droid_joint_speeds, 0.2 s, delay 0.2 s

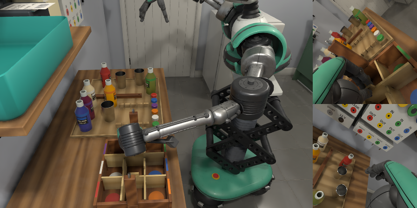R joints 126 25 -76 100 -99 100 -107, 484 -3 371, 0 0 -100, 100 0 0, 96, tips 15 -12 123, 21 106 124, 4 106 125, -13 107 122, -28 104 102. L joints 84 81 -77 54 135 -91 -109, 454 558 102, 16 -9 -98, -21 97 -13, 0, tips 15 -41 124, 24 -54 125, 6 -54 125, -10 -43 56, -22 -42 51. Torso joints 193. Base. Camera 299 1026 641, 14 -80 -58, -99 -17 0

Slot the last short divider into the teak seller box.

[0.00, -0.01, 0.00, -0.01, 0.00, 0.00, 0.00, 0.00, 0.000, 0.000, 0.000, 0.000, 0.000, 0.000, 0.000, 0.000, 0.000, 0.000, 0.000, 0.000, 0.000, 0.000, 0.000, -0.04, -0.03, -0.01, -0.04, 0.02, 0.02, -0.04, 1.00, 0.000, 0.000, 0.000, 0.000, 0.000, 0.000, 0.000, 0.000, 0.000, 0.000, 0.000, 0.000, 0.000, 0.000, 0.000, 0.000, 0.000, 0.000, 0.00]
